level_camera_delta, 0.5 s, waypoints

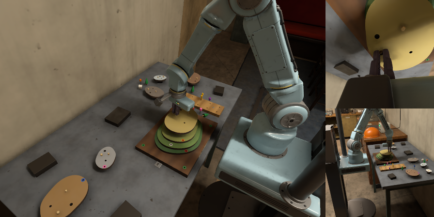R 81 546 642, 0 100 1, 72 1 -69, 7. Base. Camera 1445, 3 64 77, 100 -5 0

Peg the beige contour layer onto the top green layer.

R498509497499500500493
